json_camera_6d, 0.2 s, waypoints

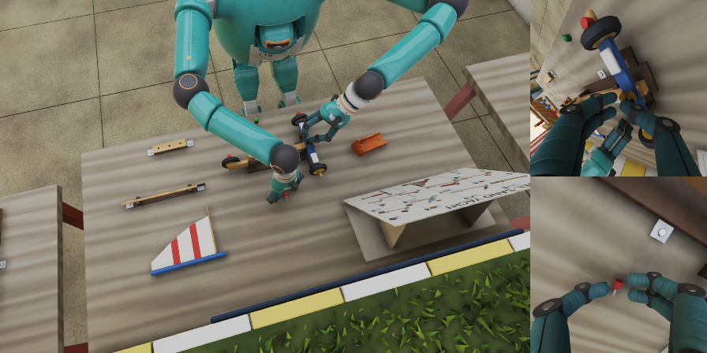R 59 47 956, 5 38 92, 71 -66 24, 22, tips 0 -20 130, 12 18 131, -12 19 131. L 136 -121 948, -55 47 69, 82 48 32, 3, tips 0 10 145, 12 -10 147, -12 -10 147. Base. Camera 1715, 0 -39 -92
{"right": {"position": [0.059, 0.047, 0.956], "rotation": [-0.702, -0.645, 0.301, 0.710, -0.663, 0.235], "gripper": 0.022, "thumb": [0.000, -0.020, 0.130], "index": [0.012, 0.018, 0.131], "middle": [-0.012, 0.019, 0.131]}, "left": {"position": [0.136, -0.121, 0.948], "rotation": [0.174, -0.741, 0.649, 0.817, 0.476, 0.324], "gripper": 0.003, "thumb": [0.000, 0.010, 0.145], "index": [0.012, -0.010, 0.147], "middle": [-0.012, -0.010, 0.147]}, "base": [0.000, 0.000, 0.000]}

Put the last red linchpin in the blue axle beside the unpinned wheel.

{"right": {"position": [0.059, 0.050, 0.963], "rotation": [-0.704, -0.644, 0.300, 0.709, -0.665, 0.235], "gripper": 0.022, "thumb": [0.000, -0.020, 0.130], "index": [0.012, 0.019, 0.131], "middle": [-0.012, 0.019, 0.130]}, "left": {"position": [0.135, -0.120, 0.959], "rotation": [0.184, -0.747, 0.638, 0.811, 0.482, 0.331], "gripper": 0.016, "thumb": [0.000, 0.022, 0.149], "index": [0.012, -0.010, 0.147], "middle": [-0.012, -0.010, 0.147]}, "base": [0.001, 0.000, 0.000]}
